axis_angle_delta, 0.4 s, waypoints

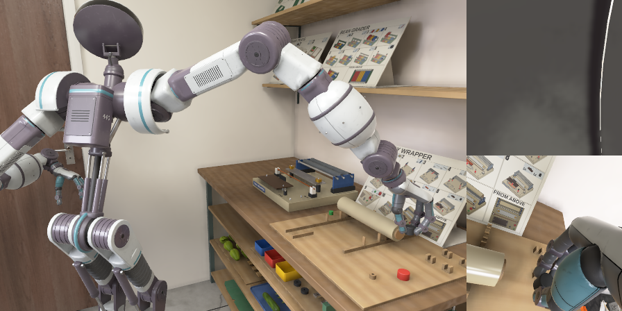R -13 -1054 936, 0 -1 -100, 30 -95 1, 15, tips 21 39 153, 34 74 155, 9 75 154. L 154 340 844, -37 -28 -89, -25 95 -19, 93, tips 21 -1 153, 30 -115 154, 6 -115 154. Base. Camera -1045 -809 1397, 93 27 -24, 28 -96 -2

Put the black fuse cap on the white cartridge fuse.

right position: 9.2 5.0 2.1; rotation: 0.01 -0.01 1.00 19.0; gripper: 0.0; thumb: 0.2 1.5 -0.4; index: -0.2 -0.9 -0.3; middle: 0.0 -0.7 -0.3
left position: 0.0 0.0 0.0; rotation: -0.70 -0.45 0.55 0.1; gripper: 9.3; thumb: 0.0 0.0 0.0; index: 0.0 0.0 0.0; middle: 0.0 0.0 0.0
base: 0.0 0.0 0.0
